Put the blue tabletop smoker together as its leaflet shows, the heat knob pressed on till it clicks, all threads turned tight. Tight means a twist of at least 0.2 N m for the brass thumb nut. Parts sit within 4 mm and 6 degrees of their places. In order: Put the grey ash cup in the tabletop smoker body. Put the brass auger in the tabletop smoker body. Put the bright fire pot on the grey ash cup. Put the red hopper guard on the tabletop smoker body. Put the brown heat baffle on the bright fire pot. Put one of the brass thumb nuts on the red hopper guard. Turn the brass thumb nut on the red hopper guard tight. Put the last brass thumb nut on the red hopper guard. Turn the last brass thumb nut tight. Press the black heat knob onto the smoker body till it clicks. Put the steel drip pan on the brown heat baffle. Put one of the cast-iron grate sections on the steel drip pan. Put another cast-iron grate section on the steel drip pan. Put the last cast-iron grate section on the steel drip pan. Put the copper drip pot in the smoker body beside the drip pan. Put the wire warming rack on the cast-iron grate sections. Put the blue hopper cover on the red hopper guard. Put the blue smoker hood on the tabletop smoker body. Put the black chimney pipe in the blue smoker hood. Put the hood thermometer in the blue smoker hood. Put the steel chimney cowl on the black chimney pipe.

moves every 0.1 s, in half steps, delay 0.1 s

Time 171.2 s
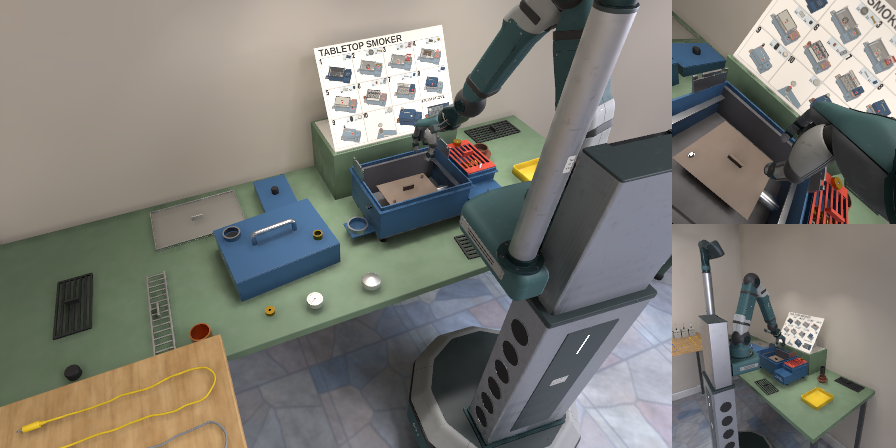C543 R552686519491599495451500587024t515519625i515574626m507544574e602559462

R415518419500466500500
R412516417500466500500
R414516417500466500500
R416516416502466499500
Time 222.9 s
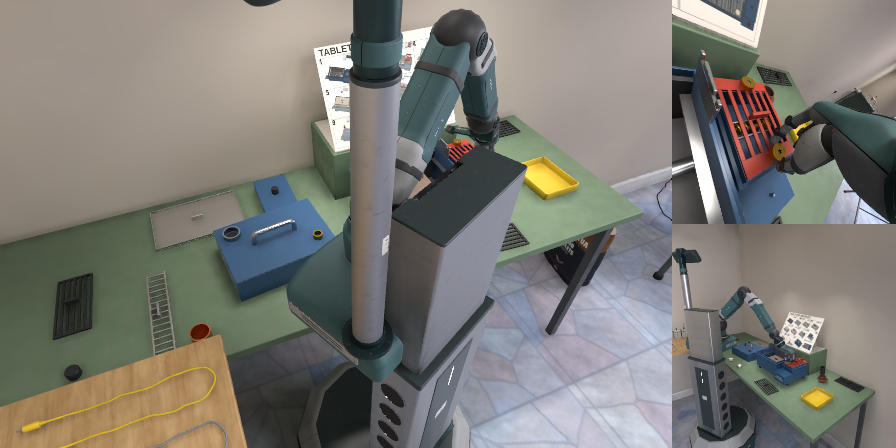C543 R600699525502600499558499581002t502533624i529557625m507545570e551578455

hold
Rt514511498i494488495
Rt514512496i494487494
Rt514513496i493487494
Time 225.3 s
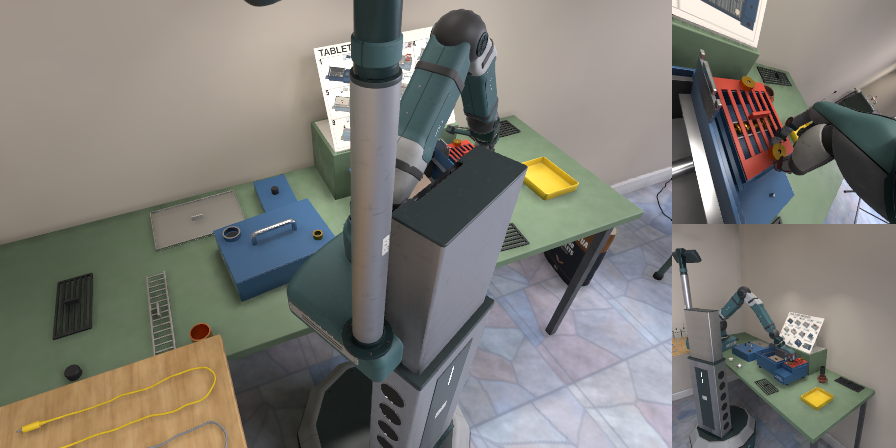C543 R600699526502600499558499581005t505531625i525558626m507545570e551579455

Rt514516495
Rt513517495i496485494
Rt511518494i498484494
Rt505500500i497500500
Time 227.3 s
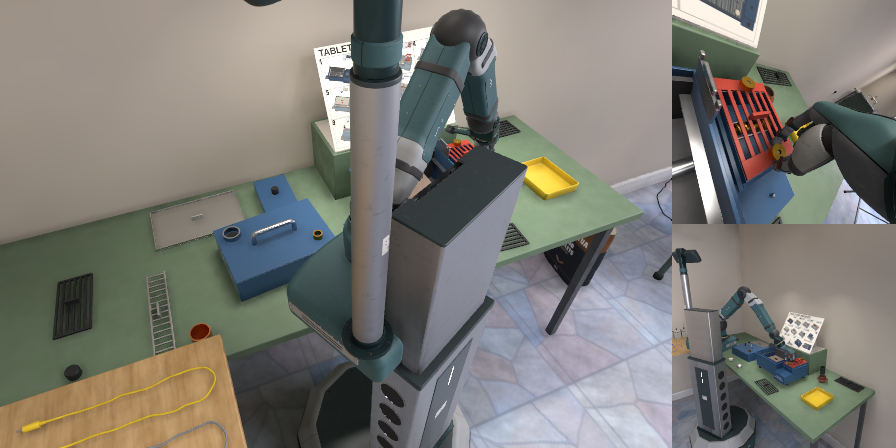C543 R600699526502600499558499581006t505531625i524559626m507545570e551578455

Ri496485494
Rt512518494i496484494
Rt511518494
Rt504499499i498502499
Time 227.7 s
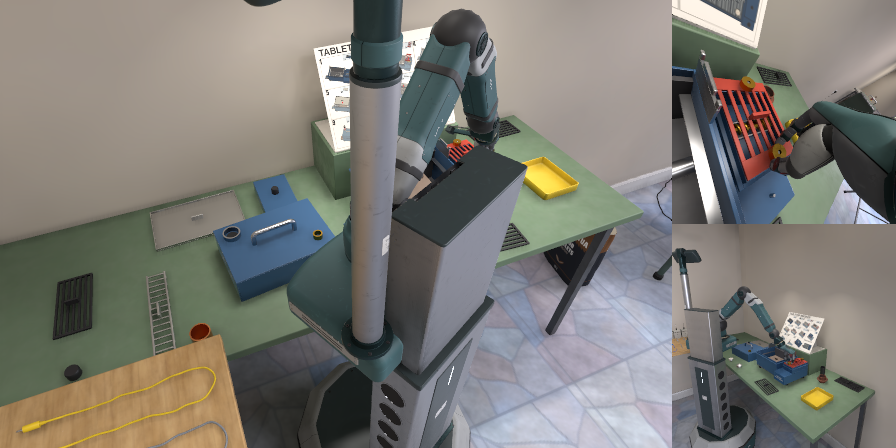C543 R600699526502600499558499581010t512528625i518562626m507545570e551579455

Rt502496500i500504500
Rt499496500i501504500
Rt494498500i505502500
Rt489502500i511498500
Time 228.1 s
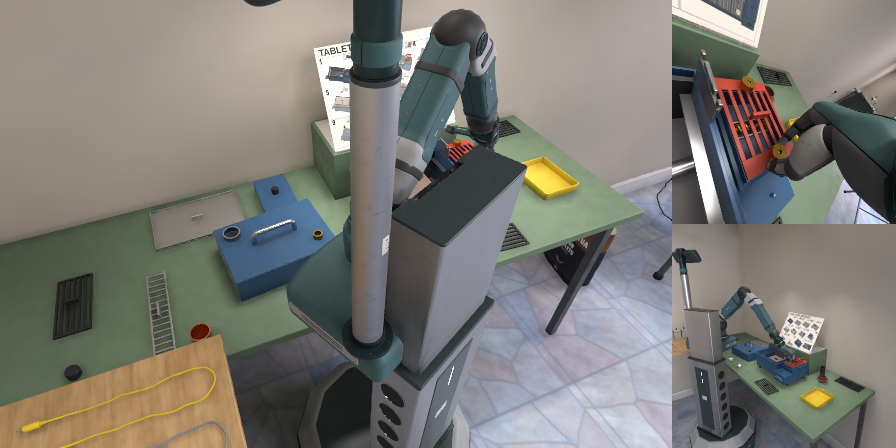C543 R600699526502600499558499581015t516525624i516565626m507545570e551579455

Rt486506500i514495500
R500500500t489508500i510493500
Rt497510500i503491499
Rt506513499i495487497
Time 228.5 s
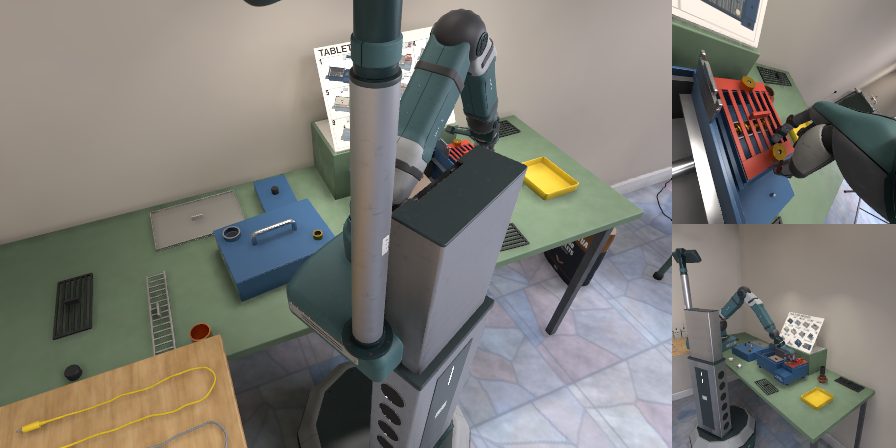C543 R600699525502600499558499581010t502529625i530562626m507545570e551579455

Rt512516497i492484494
Rt515511498i493487495
hold
Rt514511498i494488495
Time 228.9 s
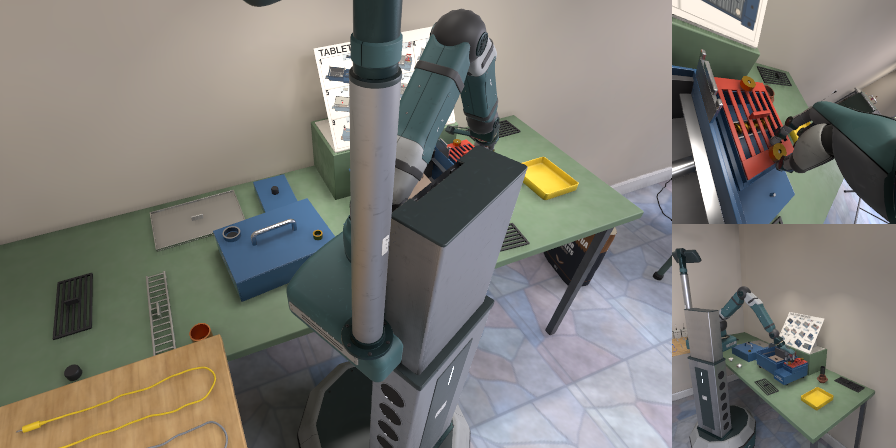C543 R600699525502600499558499581003t503533625i528557626m507545570e551579455

Rt513512496i493487494
Rt514513496i493487494
Rt514515495i493486494
Rt514516495
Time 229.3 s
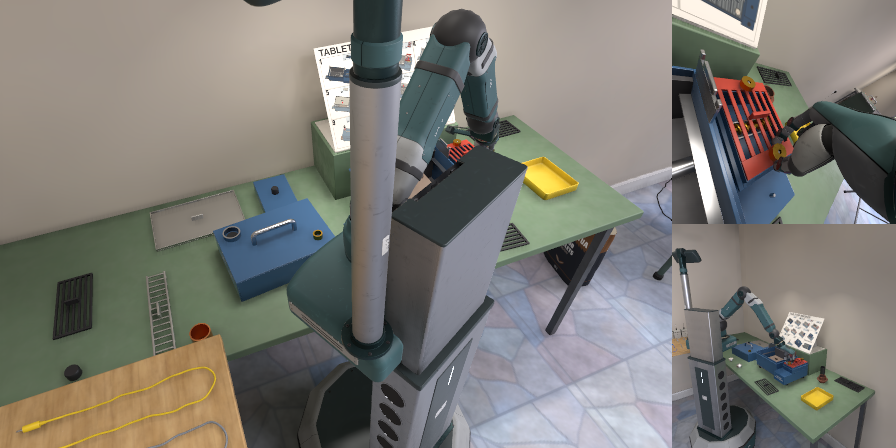C543 R600699526502600499558499581007t506530624i524559626m507545570e551579455

hold
Ri499484494
Rt503500499i497501499
Rt502497499i498504499
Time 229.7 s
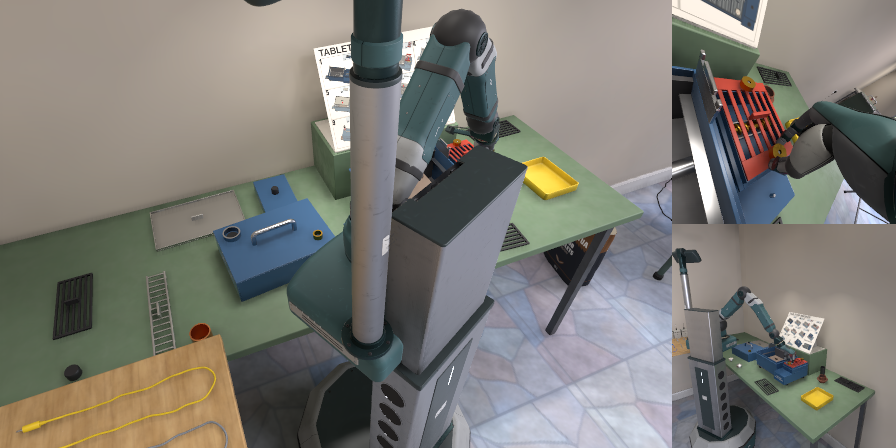C543 R600699526502600499558499581010t513528625i518562626m507545570e551579455

Rt501496499i499504499
Rt498497500i503502500
Rt491500500i508500500
Rt487504500i513496500
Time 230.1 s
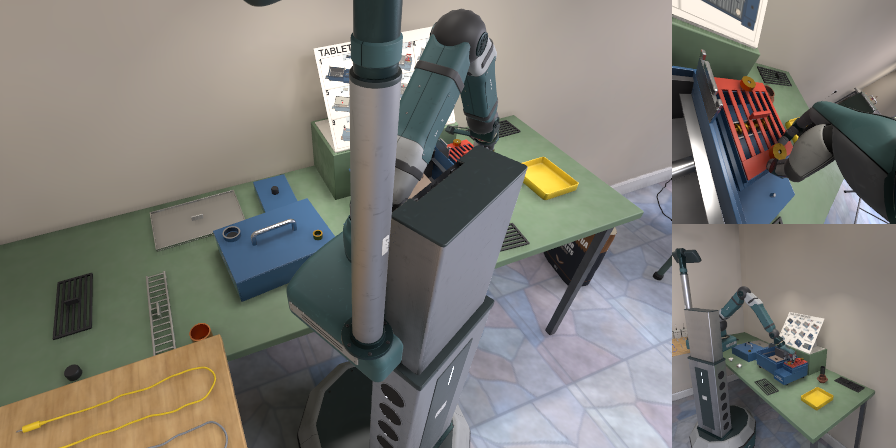C543 R600699525502600499558499581016t515525624i516566625m507545570e551579455

Rt487507500i513493500
Rt494509500i507492500
Rt503512499i498489498
Rt510516498i492485495
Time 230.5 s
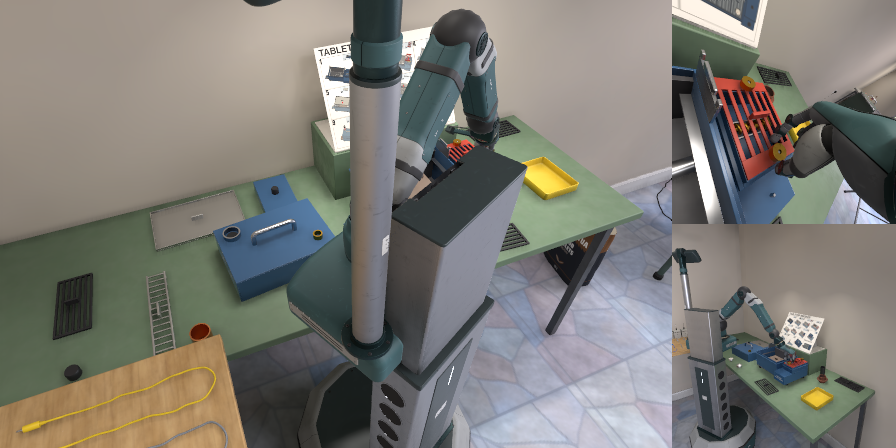C543 R600699525502600499558499581008t501530624i531560625m507545570e551579455

Rt512516497i492484494
Rt514511499i494488496
Rt514511498i494488495
Rt514511497i493488495
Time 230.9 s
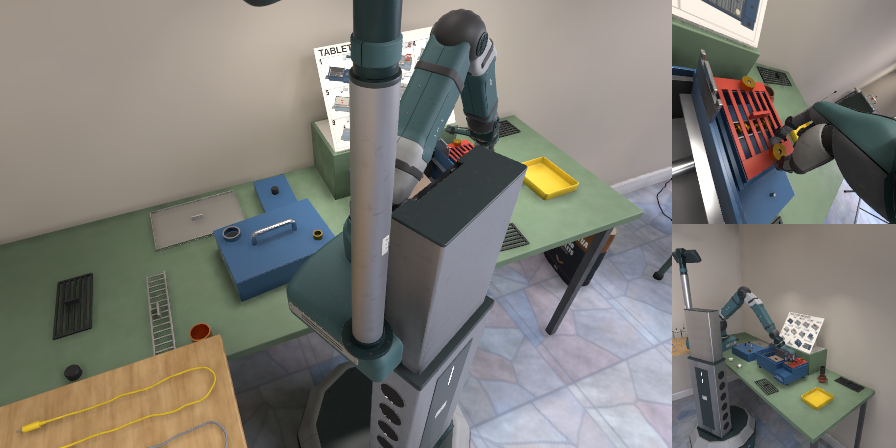C543 R600699525502600499558499581002t503533624i528556625m507545570e551579455

Rt514513496i493487494
Rt514514495i493486494
Ri494486494
Rt513517495
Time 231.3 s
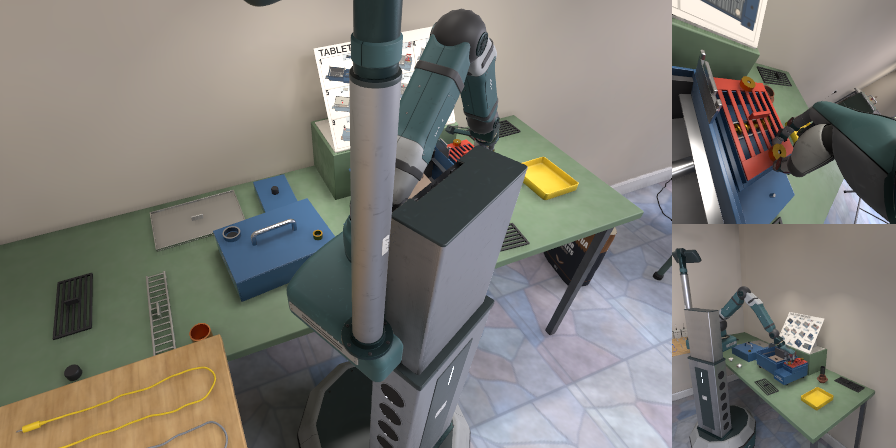C543 R600699526502600499558499581008t508529625i522560626m507545570e551579455

Ri498484494
Rt510519494
Rt503499499i497502499
Rt502496499i499505499
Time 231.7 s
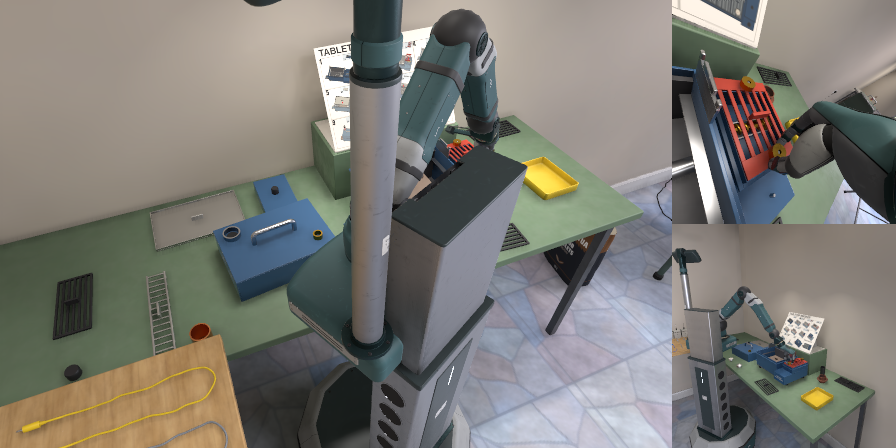C543 R600699526502600499558499581010t514528625i517562626m507545570e551579455

Rt499496500i501504500
Rt493498500i506501500
Rt488502500i511497500
Rt486506500i513494500
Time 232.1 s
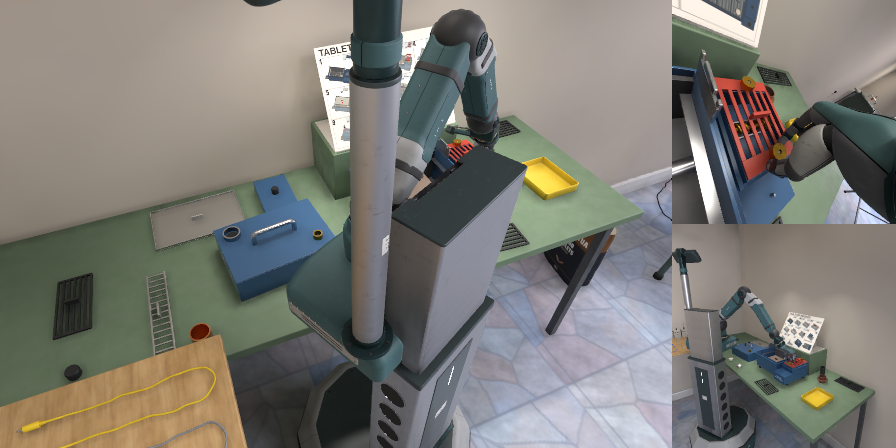C543 R600699525502600499558499581016t514524624i518567626m507545570e551579455

Rt490508500i509493500
Rt499511500i502491499
Rt508514498i494486496
Rt513516497i492484494
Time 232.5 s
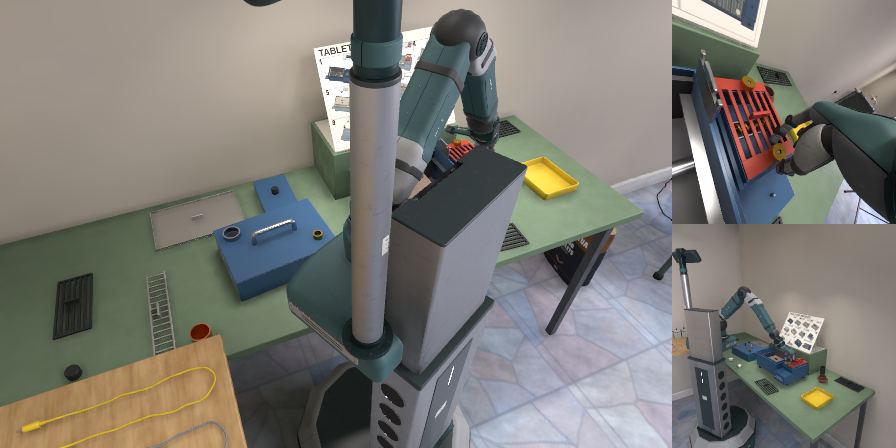C543 R600699525502600499558499581005t500532625i530559626m507545570e551579455

Rt514511499i493487496
R500500500t514510498
Rt514511497i494488495
Rt514513496i494487494
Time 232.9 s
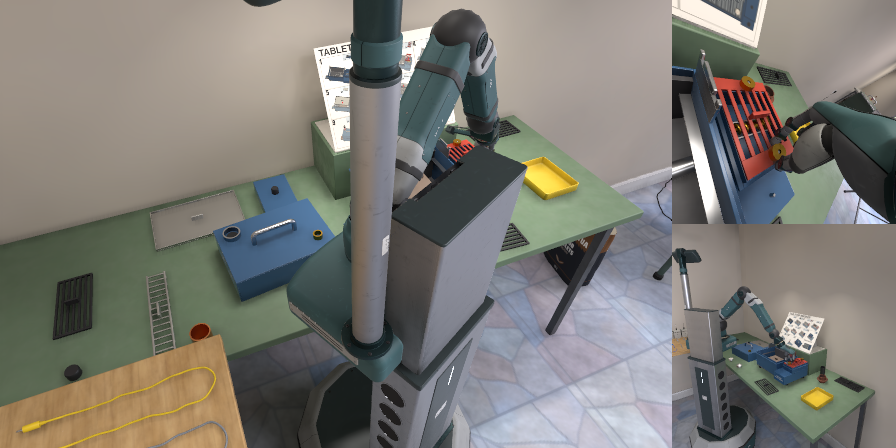C543 R600699525502600499558499581004t504533625i527558626m507545570e551578455

Ri494487494
Rt514515495i494486493
Ri495485494
Rt513517494i496484494
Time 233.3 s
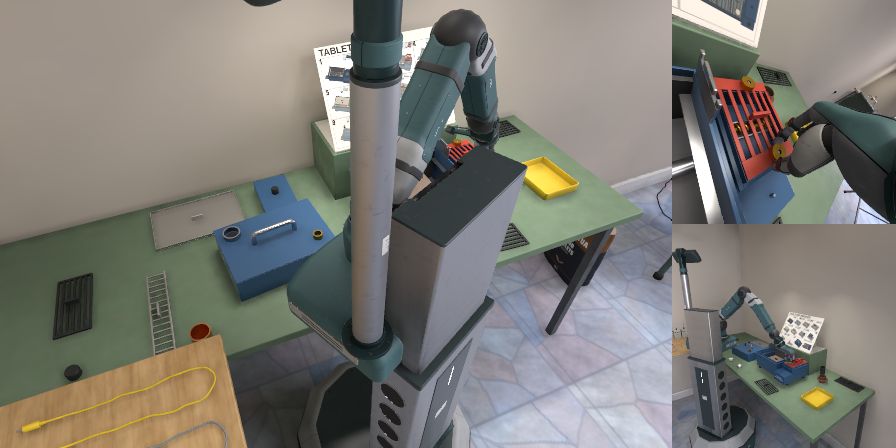C543 R600699526502600499558499581008t507530625i522560626m507545570e551579455

hold
Rt504500500i497501500
Rt501496500i499504500
Ri500504499
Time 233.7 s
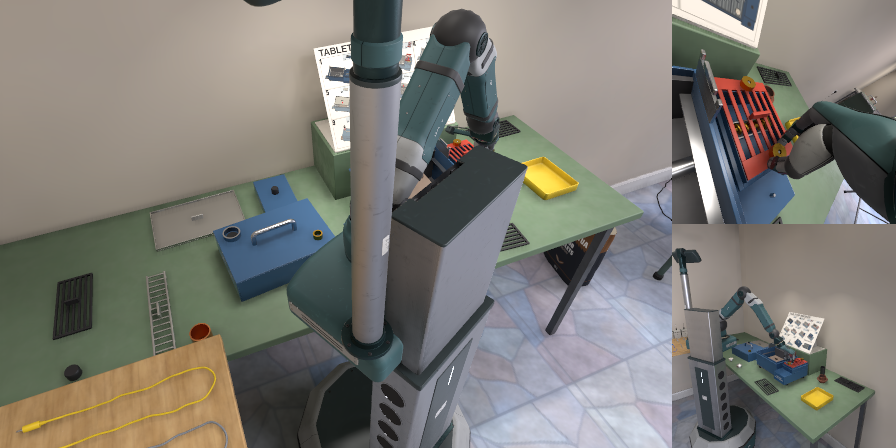C543 R600699526502600499558499581011t515528625i516563626m507545570e551579455

Rt496498499i504502499
Rt490501500i510499500
Rt486505500i513495500
Rt487507500i512493500
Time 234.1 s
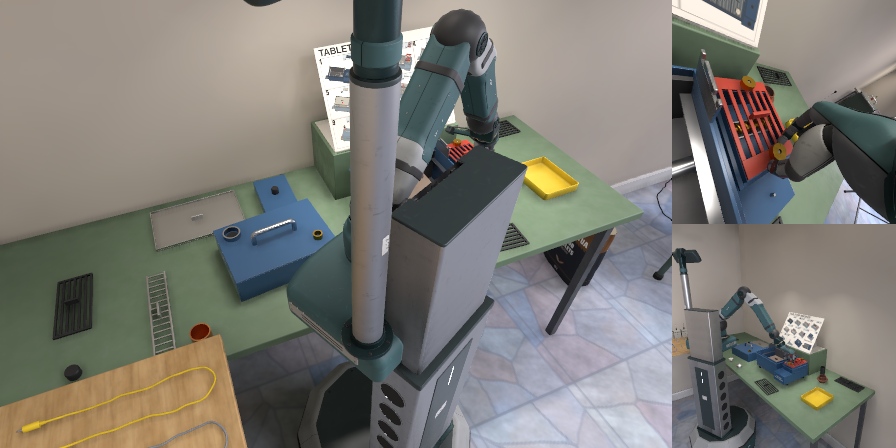C543 R600699525502600499558499581015t511525624i520566625m507545570e551579455

Rt495509499i505492499
Rt505512499i497488498
Rt512516498i492484495
Rt515511499
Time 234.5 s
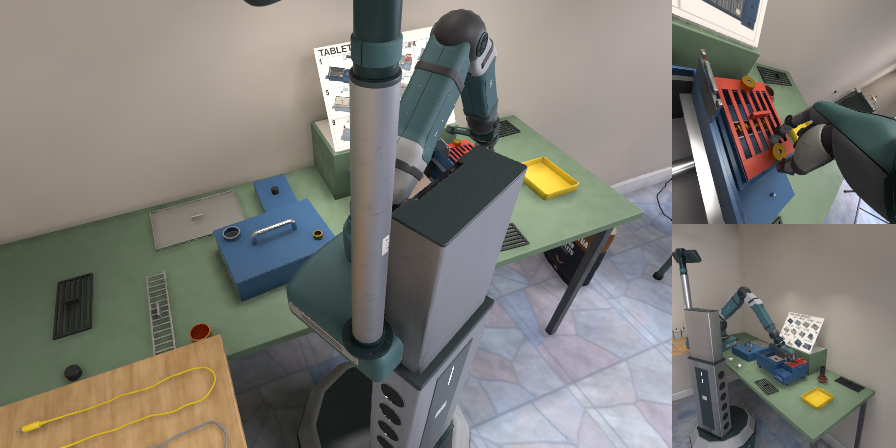C543 R600699525502600499558499581003t501533624i530557625m507545570e551579455

Ri493488495
Rt514511498
Rt514512497i493487495
Rt514513496i494487494
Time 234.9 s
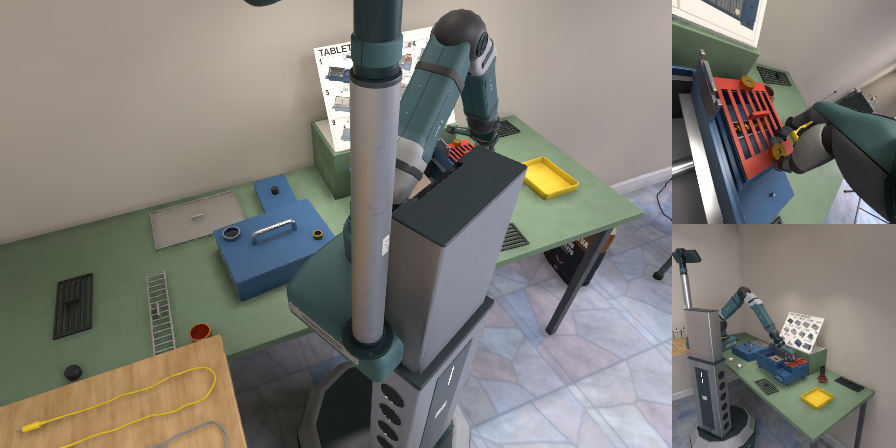C543 R600699525502600499558499581004t504532625i527558626m507545570e551579455

Rt514514495i494486494
Rt514516494i495485493
Ri495484493
Rt511518494
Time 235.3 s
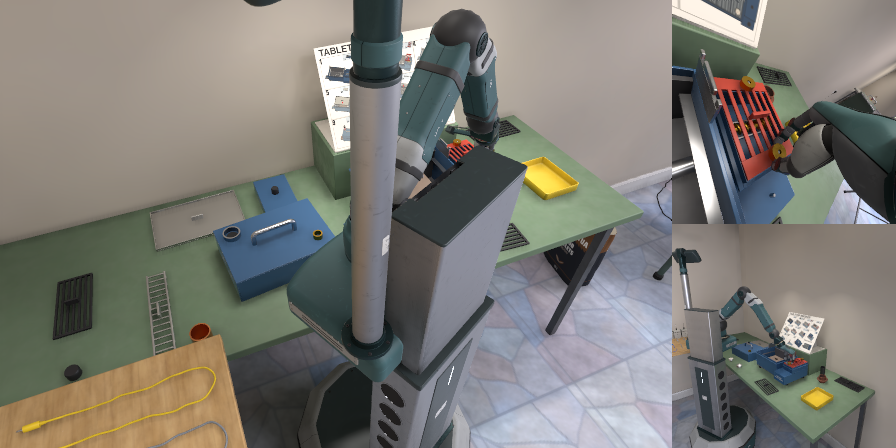C543 R600699526502600499558499581009t509529625i521561626m507545570e551579455

Rt504500500i496500500
Rt502498500i499503500
Rt501496500i500504500
Rt498497499i502503499
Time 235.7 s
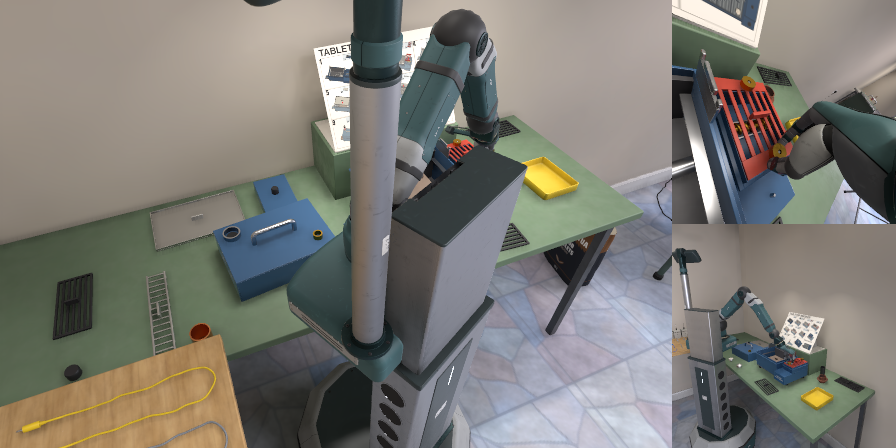C543 R600699526502600499558499581013t515527625i515564626m507545570e551579455

Rt493499500i508500500
Rt487503500i512497500
Rt486507500i513494500
Rt492508500i508492500
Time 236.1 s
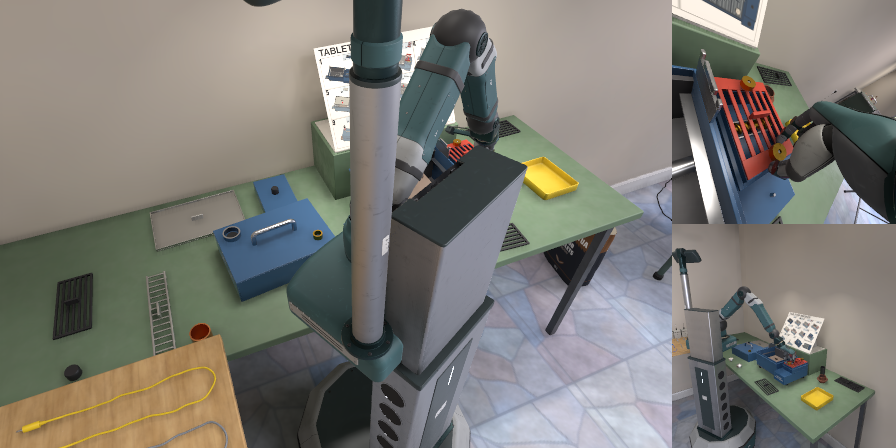C543 R600699525502600499558499581014t506526625i525565626m507545570e551579455

Rt501511499i500489498
Rt509515498i493485496
Rt512516497i491484494
Rt514511499i493488496
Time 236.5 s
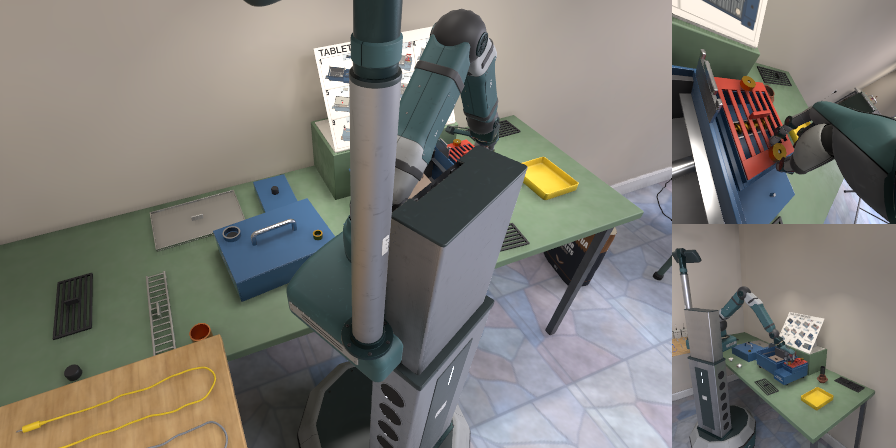C543 R600699525502600499558499581002t502533624i529557625m507545570e551579455

Rt514511498i494488495
Rt514511497
Rt514513496i494487494
hold
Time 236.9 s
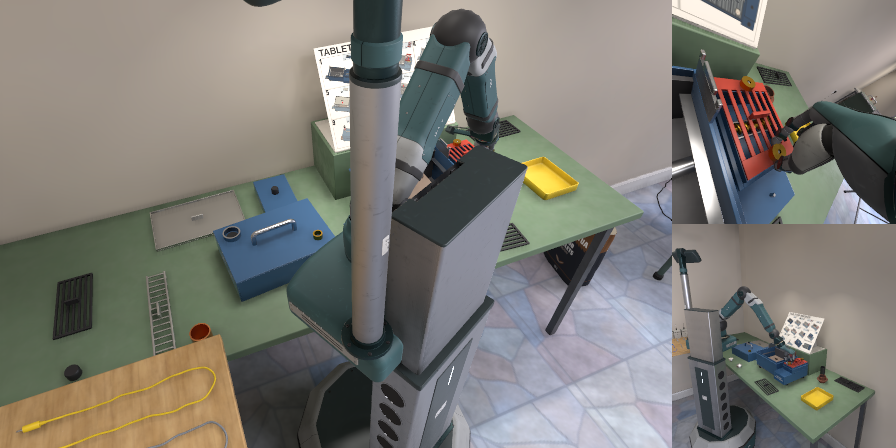C543 R600699525502600499558499581005t505532625i526559626m507545570e551579455

Rt514515495i494485493
hold
Rt512517494i497484494
Ri499483494
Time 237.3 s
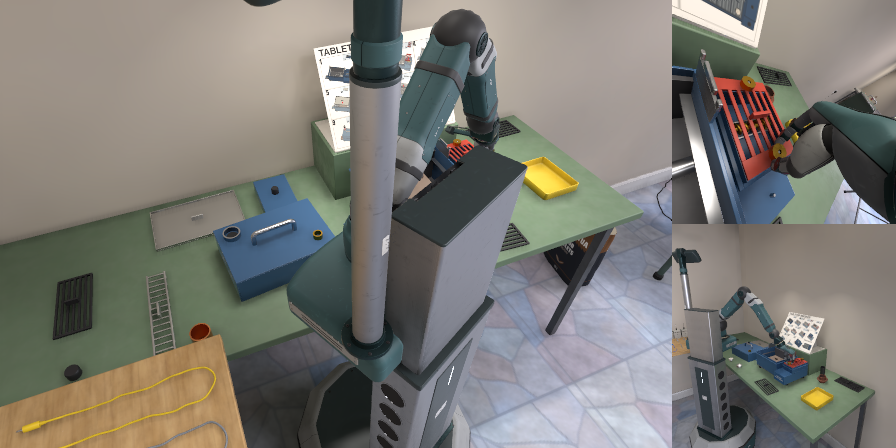C543 R600699526502600499558499581010t511529625i519562626m507545570e551579455

Rt503499500i497501500
Rt502496500i499504500
Rt499496500i501504500
Rt495498499i506502499
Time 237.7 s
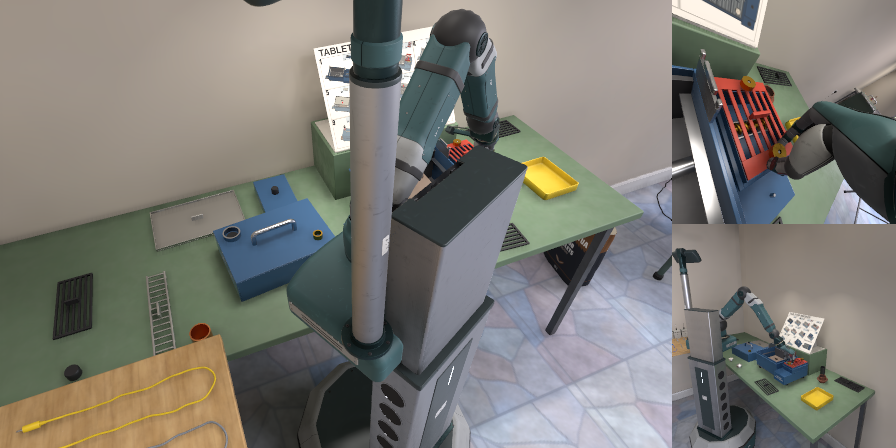C543 R600699526502600499558499581013t515526625i515564626m507545570e551579455

Rt489502500i511498500
Rt486506500i513495500
Rt489508500i510493500
Rt497510500i503491499
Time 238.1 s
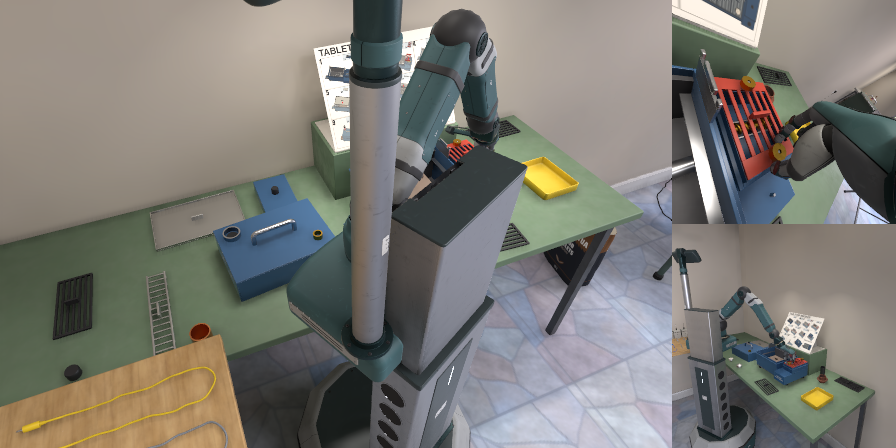C543 R600699525502600499558499581013t506526625i526564626m507545570e551579455

Rt507513499i496487497
Rt512516498i492484495
Rt514511498i492487495
hold
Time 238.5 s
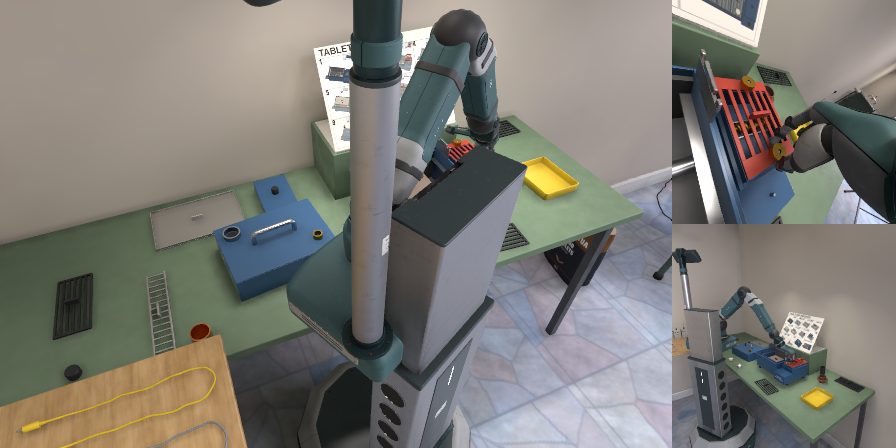C543 R600699525502600499558499581002t503533625i529557626m507545570e551579455

Rt514511497
Ri495487494
Rt514514496i495487494
Rt513515495i494486493
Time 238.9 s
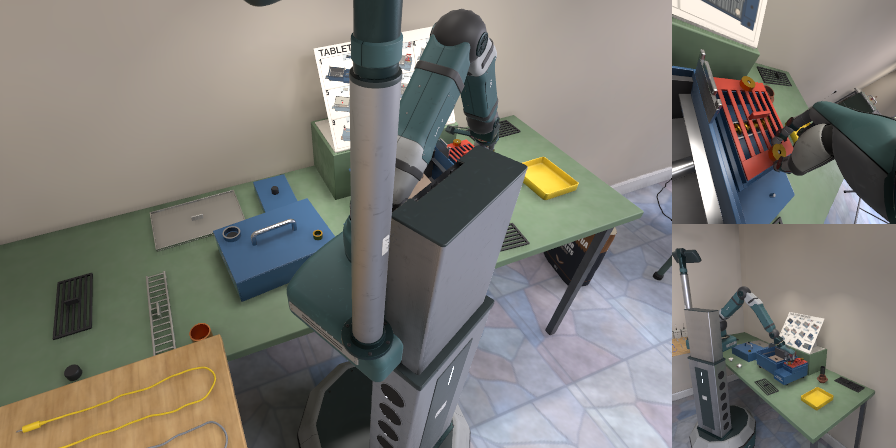C543 R600699526502600499558499581006t505531625i525559626m507545570e551579455

Rt513516495
Rt513517494i496484494
Ri498483494
Rt504500500i496501500
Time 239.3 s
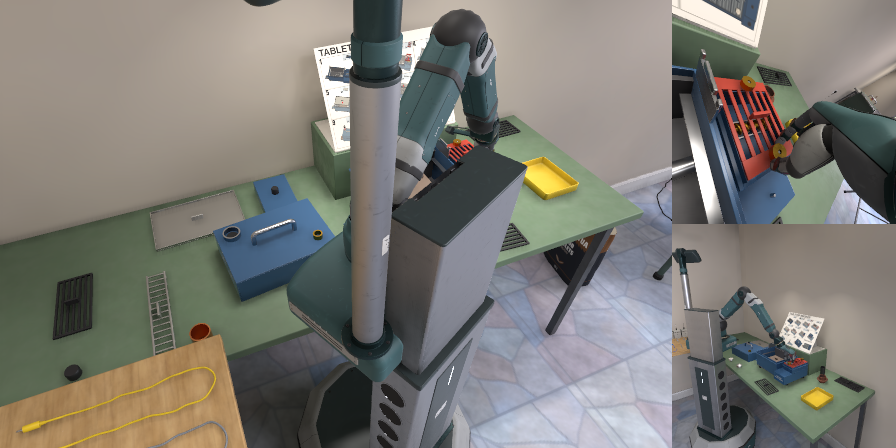C543 R600699526502600499558499581010t511529625i519562626m507545570e551579455

Rt502497500i498503500
Rt500496500i499504500
Rt497497499i503502499
Rt491500499i508500499
